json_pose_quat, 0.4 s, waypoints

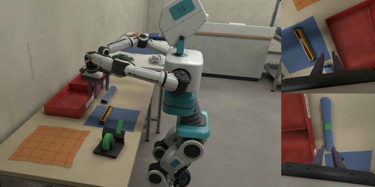R 553 -54 103, 0 0 -100, -98 20 0, 30. L 582 83 102, 0 0 -100, 98 -20 0, 31. Base. Camera 47 1386 770, 16 -89 -42, -98 -19 5
{"right": {"position": [0.553, -0.054, 0.103], "rotation": [0.000, 0.632, -0.775, 0.000], "gripper": 0.030}, "left": {"position": [0.582, 0.083, 0.102], "rotation": [0.000, -0.776, -0.631, 0.000], "gripper": 0.031}, "base": [0.000, 0.000, 0.000]}

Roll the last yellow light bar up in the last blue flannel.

{"left": {"position": [0.582, 0.084, 0.102]}, "base": [0.000, 0.000, 0.195]}
